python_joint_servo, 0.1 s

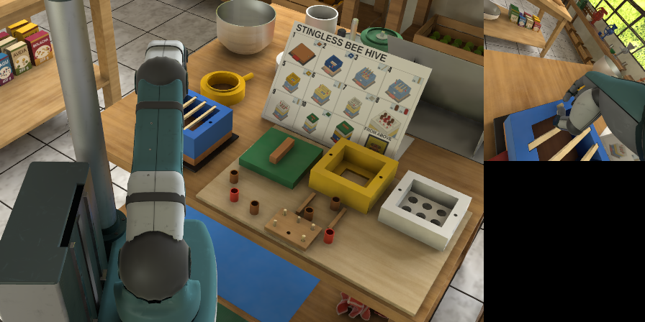R joints -92 62 57 25 1, 23 754 110, -1 -2 -100, -1 100 -2, 7, tips 18 31 107, 18 61 108, 7 44 68. Torso joints 708. Base. Camera 157 -578 1053, 4 75 -66, 100 -2 4
arm.servo_j([-1.598, 1.078, 0.997, 0.445, 0.023])
arm.gripper.move(0.007)
arm.move_thumb(0.018, 0.031, 0.107)
arm.move_index(0.018, 0.061, 0.108)
arm.move_middle(0.007, 0.044, 0.068)
torso.move(0.708)
base.move(0.000, 0.000, 0.000)

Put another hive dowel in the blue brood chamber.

arm.servo_j([-1.598, 1.077, 0.995, 0.446, 0.023])
arm.move_thumb(0.018, 0.031, 0.106)
arm.move_index(0.018, 0.063, 0.108)
arm.move_middle(0.007, 0.044, 0.074)
